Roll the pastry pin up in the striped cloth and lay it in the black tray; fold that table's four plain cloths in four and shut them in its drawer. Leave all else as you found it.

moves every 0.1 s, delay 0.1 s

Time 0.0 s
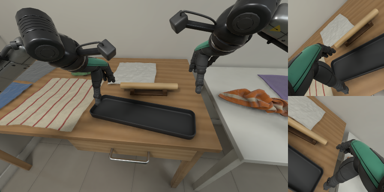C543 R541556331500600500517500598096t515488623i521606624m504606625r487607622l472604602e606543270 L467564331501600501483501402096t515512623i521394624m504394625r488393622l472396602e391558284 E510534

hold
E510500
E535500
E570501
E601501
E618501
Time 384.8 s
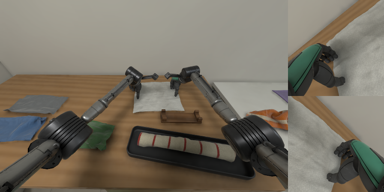C541 R550618400500600501492499600058t515510625i521583625m504583625r487584622l473586609e570574293 L492618395500600501508501400058t515489625i521416625m504416625r487416622l472414609e451572297 E500535

Lt501501500
hold
Rt502501500 L500507500
Lt501501499
Rt502501499m500501500
hold
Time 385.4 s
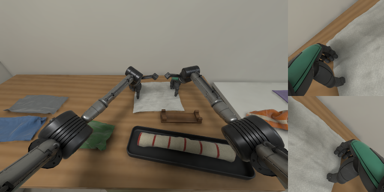C541 R550618400500600501492499600058t515510625i521583625m504583626r487584622l473586609e570574293 L492618395500600500508500400058t515490624i521416625m504417625r487416622l472414609e451572297 E500535

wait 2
L499507500
Lt501500501
Rt502501501 L500508500m500499501
Rm499501501
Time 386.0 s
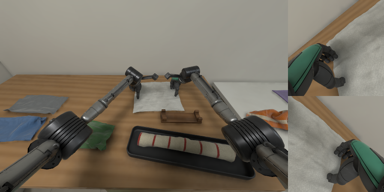C541 R550618400500600501492499600059t515510624i521583625m504583625r487584622l473586609e570574293 L492618395500600501508501400058t515490624i521417625m504417625r487416622l472414609e451572297 E500535

hold
R501508501 L499508500
Rm500501501 Lt501500500
R501508500
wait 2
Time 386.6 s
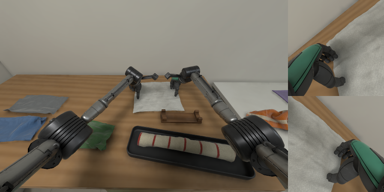C541 R550618400500600501491499600058t515510625i521583625m504583626r487584622l473586609e570574293 L492618395500600501508501400058t515490624i521416625m504416625r487416622l472415609e451572297 E500535

Rt502502500i500499500m500500501r500499500 Lt501499500i500501500m500501500r500501500l500503500
Rt501502500m500499500r500495500l500495500 Lt500498500r500506500l500505500
Rt501512499i500494500m500496499r500494500l500494500 L500508500500500500500t500489499i500506500m500503500
Rt501522497i500489499m500493499 Lt501480498i500510500m500505500l500503500
Rt502528495i500486498m500492499r500497500l500498500 Lt502475496i500513499m500507499r500502500
R500507502500500500500i500488498m500492499r500495500l500495500 Lt502480496i500511498m500508499r500505500l500505500
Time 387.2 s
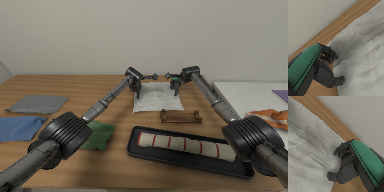C541 R550618400500600501492499600039t515523623i521576625m504578625r487578622l473580609e570574293 L492618395500600501508501400041t515478623i521422625m504420625r487422622l472420609e451573297 E500535

Rt500507499i500493499m500493500r500492500l500492500 Lt499510502i500500501m500502501r500504500l500503500
R501506499t498480504i500508502m500503502r500502500l500502500 Lt499519503i500493501m500496501r500497500l500497500
R500500500500500500500t498477504i500514502m500508502r500506500l500507500 L500500500500500500500t499518503i500490502
Ri500515502m500510502 Lt499513501i500491500m500495501
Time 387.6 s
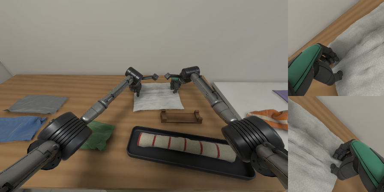C541 R550619400500600502491498600030t516528623i521572625m504574625r487575622l473577610e570574293 L492618395500600502508502400039t516478623i521424625m504423625r487423622l472421609e450573297 E500535

Rt500488501i500507500 L500502502t499509501i500496500
Rt500491501i500499500m500501500 Li500501499m500501500
Rr500501500 Lt500505500
Rt499494500i500497500 Li500502500
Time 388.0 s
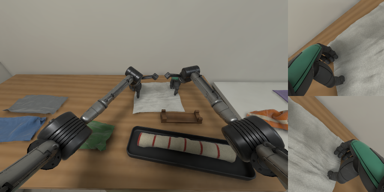C541 R550618400500600502491498600052t515514624i521581626m504581626r487579622l473582610e570574293 L492618395500600502508502400052t515487625i521419625m504420626r487420622l472419609e450573296 E500535

Ri500499500m500499500r500499500l500501500 Lr500501500l501502500
Rt500504500i500495500m500495500r500496500l500497500 L500503500t500496500i500505500m500504500r500504500l501504500
R501503500 L500504500t500495500
R501504500t500505500 L500505500499500500500
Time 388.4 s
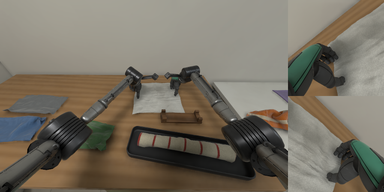C541 R550618400500600501491499600051t515512624i521577626m504578626r487577622l473581610e570574293 L492618395500600502508502400050t515488624i521423625m504423625r487423622l473421609e451573296 E500535

R501505501t500505500l500498500 L500506501t500495500
Rt500501500i500498500r500498500l500497500 Lt500499500i500499500
R500506501t500511499i500493499m500496499r500493500l500492500 Lt501490499i500504499m500503499r500506500l500506500
Rt501520497i500489498m500494499 Lt502481497i500509499m500505499
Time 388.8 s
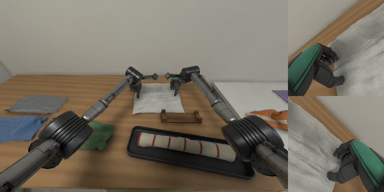C541 R550618400500600501491499600046t516514625i521574626m504576625r487575622l473577610e570574293 L493618396501600501508501400047t515487624i521424625m504425625r487424622l473423609e451572297 E500535

Rt501523496i500489498m500493499r500495500l500495500 Lt502475495i500512498m500507498
R501505502t500498501i500506501m500503501r500505500l500506500 Lt501483497m500506499r500504500l500504500
Rt499487502i500510501 Lt500496500i500505500m500505500r500505500l500505500
Ri500513501m500508501 Lt499504502i500501501m500503501r500506500l500506500
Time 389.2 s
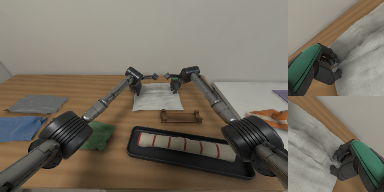C541 R550618400500600502491498600026t516529623i521568625m504571625r487572622l472575610e570574293 L493618396501600502508502400015t516464620i521436623m504433623r487432622l473430609e451572296 E500535

Rt499488501 Lt499506502r500505500l500505500
Rt499490501i500501500m500504500 Li500501501m500502501r500505500l500505500
Rt500491501m500500501 Lt500504501i500500501
Ri500498500m500498500
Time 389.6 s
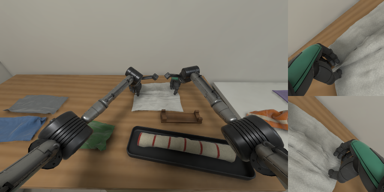C541 R550618401500600502491498600043t515519624i521576625m504578625r487575622l472578610e570573293 L493618396501600502508502400018t515469622i521437624m504435624r487438622l473437609e451572297 E500535

Rt500494501 Lt500503501r500502500l500501500
Ll500501500
Lt500503501
R501506499 Ll500501500
Rt500497500
R500501501t501497500 L500501501500500500500
Rt501498500
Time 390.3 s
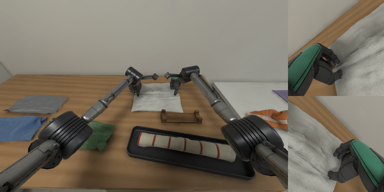C541 R550618401500600501491499600044t515516625i521575625m504575625r487575622l472578610e570573293 L493618396501600502508502400019t516471623i521437625m504436625r487441622l472439609e451572297 E500535

hold
Rt501501500 Lm500501500
Rt501502500
R501500500t501499500i500503500m500503500r500504500l500503500 L500501499t500502501i500499501m500499501r500499500l500499501
R501499500 L500500499t500507501i500493501m500493501r500491500l499491501
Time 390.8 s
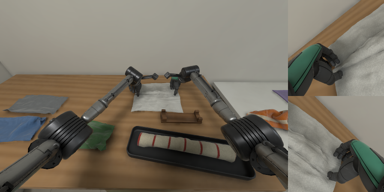C541 R550618400500600501491499600046t515515625i521575625m504575625r487575622l472578610e570573293 L493618396501600502508502400020t515472624i521436625m504437625r487441622l472439609e451572296 E500535

R500498499500501500500 L500498499500501500500t500511501i500488501m500487501r500484500l499484501
R500496498500502500500t499500500 L500497499t500511500i500487500m500487500r501487500l499484500
R500494497500502500500t499501500 L500495498499502500500t500508500r500489499l501489499
R501493496500502500500 L500493498499502501500
